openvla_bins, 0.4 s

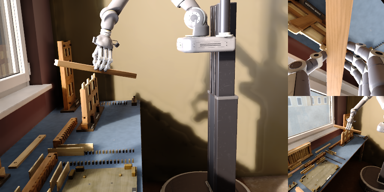R -257 -171 1617, -24 96 16, 56 27 -78, 44, tips 0 -35 175, 30 33 178, 0 33 178, -30 33 178. Base. Camera 529, -4 -98 -21

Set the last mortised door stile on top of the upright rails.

110 97 143 111 177 157 50 128 128 128 128 128 128 128 128 128 128 128 128 128 128 128
